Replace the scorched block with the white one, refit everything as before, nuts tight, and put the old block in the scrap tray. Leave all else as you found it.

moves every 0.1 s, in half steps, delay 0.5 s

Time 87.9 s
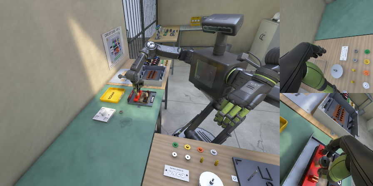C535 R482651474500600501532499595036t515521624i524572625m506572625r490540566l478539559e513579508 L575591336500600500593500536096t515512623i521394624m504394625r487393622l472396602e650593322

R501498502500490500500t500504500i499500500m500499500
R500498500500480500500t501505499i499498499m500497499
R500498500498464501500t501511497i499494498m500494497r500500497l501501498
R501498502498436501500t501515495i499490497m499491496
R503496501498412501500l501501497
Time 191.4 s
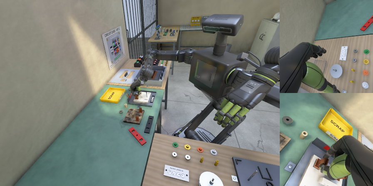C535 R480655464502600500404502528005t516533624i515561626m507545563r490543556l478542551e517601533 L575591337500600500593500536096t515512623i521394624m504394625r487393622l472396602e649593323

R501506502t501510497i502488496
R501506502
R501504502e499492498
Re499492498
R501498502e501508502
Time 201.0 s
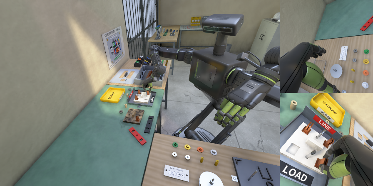C535 R503658480502600502404501530005t516533624i516560625m506545563r490543556l478542551e525598547 L575591337500600500593500536096t515512623i521394624m504394625r487393622l472396602e649593323

R495440480t499497500m500499504r500496505l501498506
R487434456i499501500m500499508r500499506l500500504
R480444430498500501500r500500505l500500502
R474460413r500500503l500500502e459474415
R472474405498498501500m500500502r500500502e463476405
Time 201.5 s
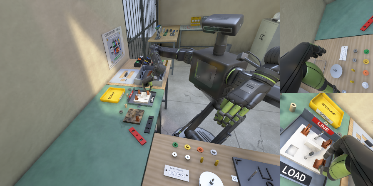C535 R503654479502600502404501530013t516527625i516566626m506545564r490543557l478541551e525597547 L575591337500600500593500536096t515512623i521394624m504394625r487393622l472396602e649593323

R473484404m500500502r500500502
R473490404l500500502
R473496404
R472502405r500500501
R472508405498498501500l501499501e495502404
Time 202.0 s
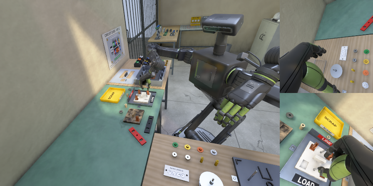C535 R498640462501600502404501529015t515526625i515568626m506543572r490540564l478540557e518590534 L575591337500600500593500536096t515512623i521394624m504394625r487393622l472396602e649593323

R472514405e501504410
R473520406e506514407
R474532413e511522411
R477544420497498502500e514528416
R483548445
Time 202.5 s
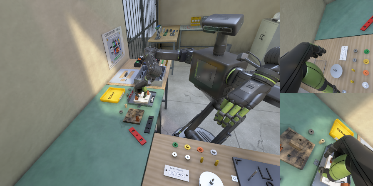C535 R491639437501600502404501529015t515526625i515568626m507543574r490540566l478540559e512588506 L575592336500600500593500536096t515512623i521394624m504394625r487393622l472396602e650593323

R492544472
R498528492
hold
R500498504499500503500
R500498504
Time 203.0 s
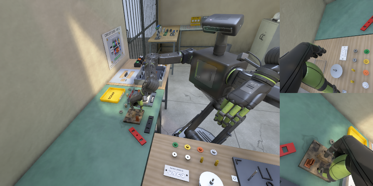C535 R483648410501600501404501527015t515526625i515568626m507543574r490540566l479539560e514593481 L575591336500600500593500536096t515512623i521394624m504394625r487393622l472396602e649593323

hold
hold
R502510503
R502522503
R501526502499502498500
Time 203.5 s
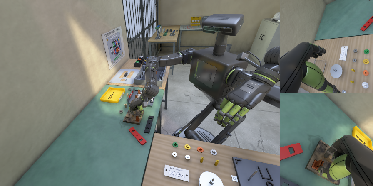C535 R482653407499600500404499527015t515526625i515568626m507543574r490540566l479539560e515597477 L575591337500600500593500536096t515512623i521394624m504394625r487393622l472396602e649593323

R503522501
R503512501
R502502503
hold
hold
Rt500506500i500493500
